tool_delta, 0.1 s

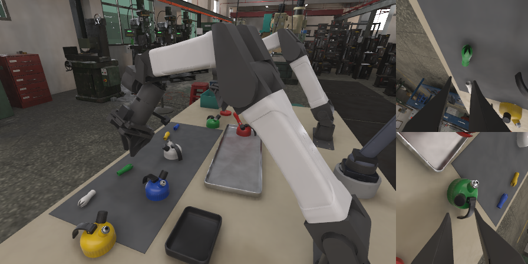R 114 286 874, -45 76 -47, -56 -65 -52, 33. L -188 292 495, -53 81 -26, 71 25 -66, 29. Camera 363, 0 43 90, 100 -1 0

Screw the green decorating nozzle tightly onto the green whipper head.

L499502515496499491500
